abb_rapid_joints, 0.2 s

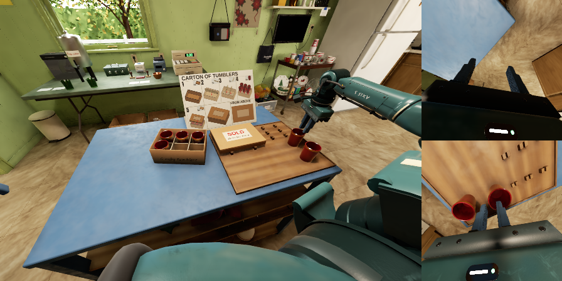R joints 108 91 -105 79 -92 89 -78, 368 -630 120, 7 -4 -100, 91 -40 8, 21. L joints 103 72 -88 114 -91 89 -123, 445 328 198, 27 0 -96, -24 97 -7, 68. Torso joints 337. Base. Head -27 40. Camera 105 -38 474, 68 -35 -65, -45 -89 0
T_ROB_R: MoveAbsJ [108.3,91.1,-104.9,78.9,-92.2,88.8,-78.4], vmax, fine, tool0;
T_ROB_R: g_MoveTo 20.7;
T_ROB_L: MoveAbsJ [102.7,71.7,-88.1,114.5,-91.0,89.5,-122.5], vmax, fine, tool0;
T_ROB_L: g_MoveTo 68.4;
Set_torso [336.6];
Set_base [0.0,0.0,0.0];
Set_head [-27.0,40.2];

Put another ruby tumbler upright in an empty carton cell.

T_ROB_R: MoveAbsJ [105.9,91.2,-106.4,78.7,-90.8,85.3,-79.2], vmax, fine, tool0;
